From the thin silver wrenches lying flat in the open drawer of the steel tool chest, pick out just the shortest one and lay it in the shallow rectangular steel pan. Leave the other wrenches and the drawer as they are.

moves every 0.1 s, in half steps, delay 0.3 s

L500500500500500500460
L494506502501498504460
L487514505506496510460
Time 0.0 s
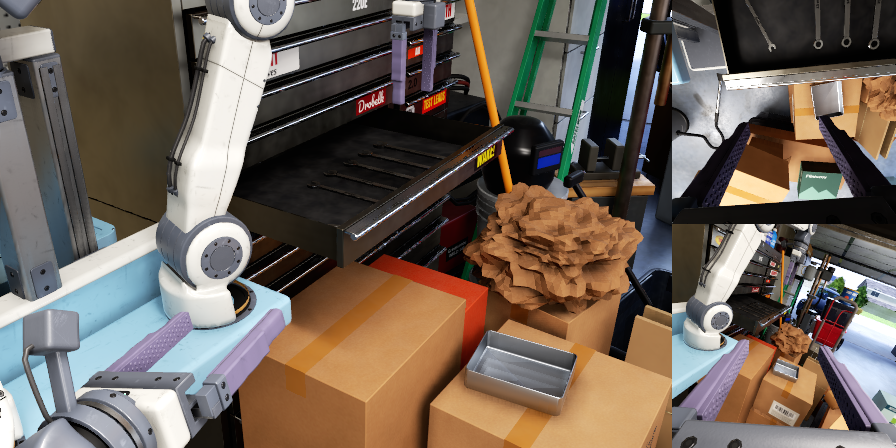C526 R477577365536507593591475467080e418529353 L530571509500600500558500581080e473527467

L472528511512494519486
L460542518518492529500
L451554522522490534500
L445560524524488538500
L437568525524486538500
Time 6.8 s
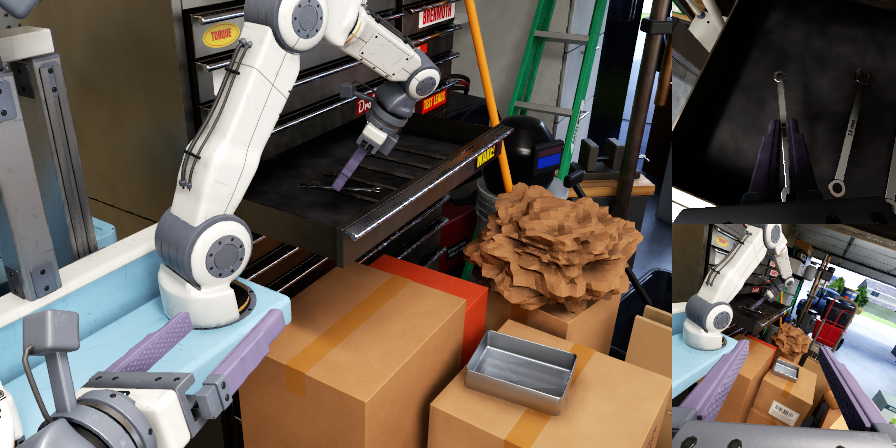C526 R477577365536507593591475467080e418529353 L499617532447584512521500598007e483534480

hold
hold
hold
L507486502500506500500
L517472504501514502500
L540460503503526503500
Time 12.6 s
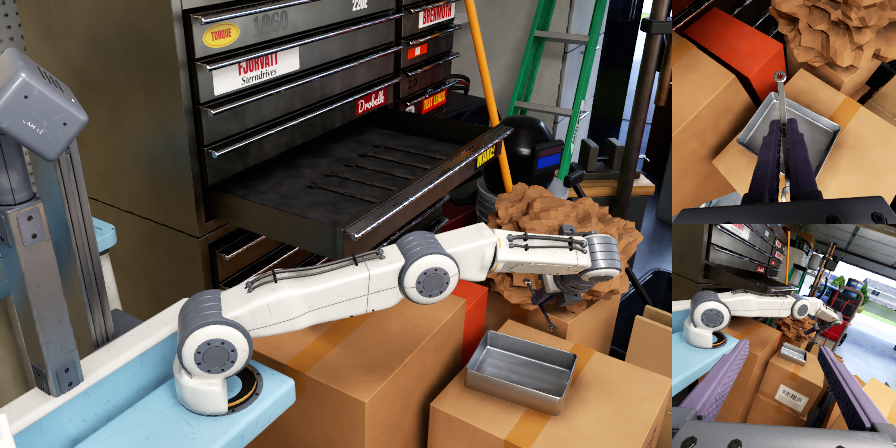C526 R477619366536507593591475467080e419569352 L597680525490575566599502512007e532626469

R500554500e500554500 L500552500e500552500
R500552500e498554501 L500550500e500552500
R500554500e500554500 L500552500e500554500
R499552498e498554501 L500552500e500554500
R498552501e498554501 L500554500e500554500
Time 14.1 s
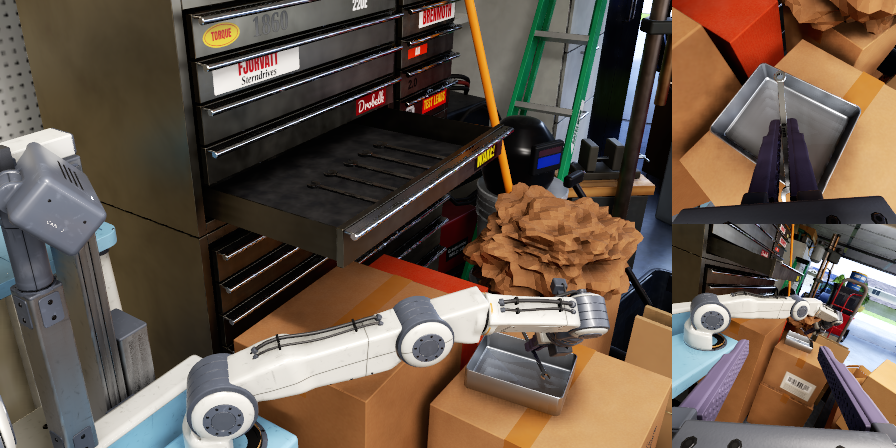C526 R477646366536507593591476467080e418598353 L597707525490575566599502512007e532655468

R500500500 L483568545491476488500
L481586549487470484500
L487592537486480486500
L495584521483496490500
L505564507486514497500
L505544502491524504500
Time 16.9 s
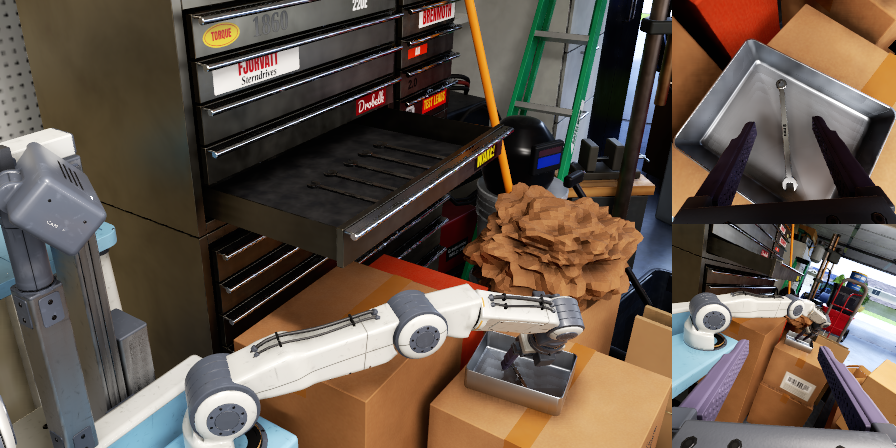C526 R477646365536507593591475467080e418598353 L596721532494584554599500511077e530656476

L502450471
hold
hold
hold
hold
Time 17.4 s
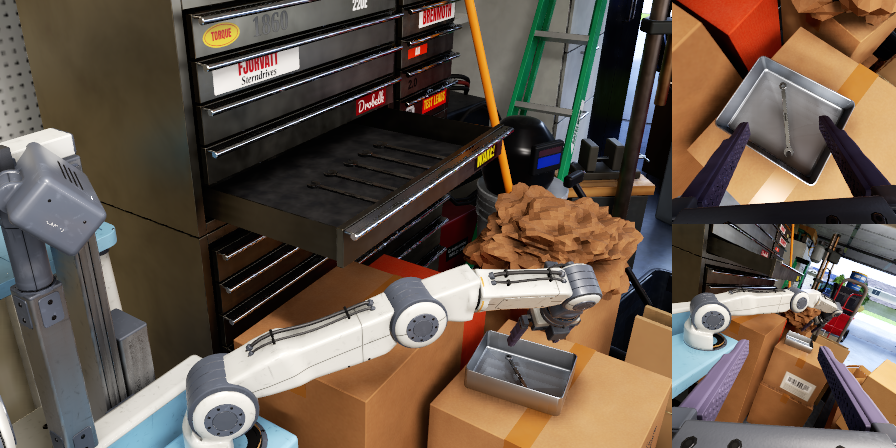C526 R477646365536507593591475467080e418598353 L597701523494584554599500511080e529648471

hold
hold
hold
hold
hold
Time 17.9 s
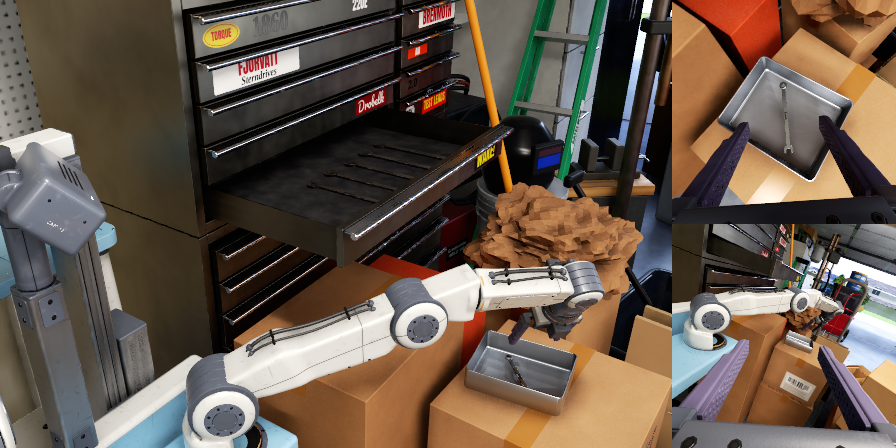C526 R477646365536507593591475467080e418598353 L597700522494584554599500511080e529648471

hold
hold
hold
hold
hold
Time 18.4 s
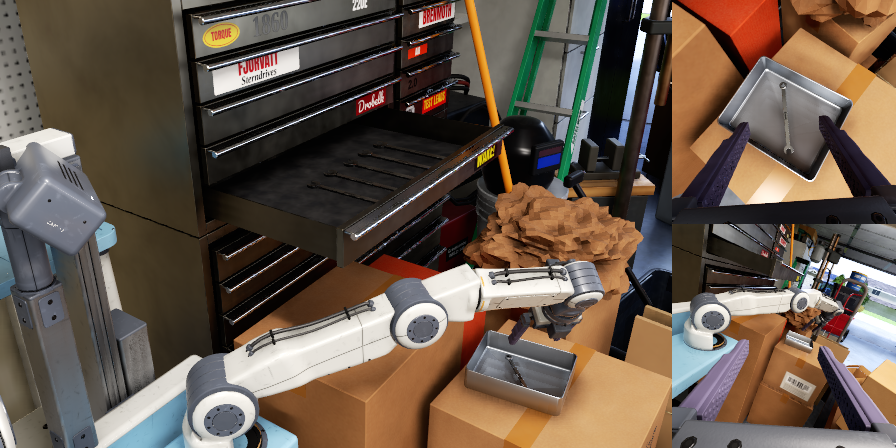C526 R477646365536507593591475467080e418598353 L597700522494584554599500511080e529648471

done
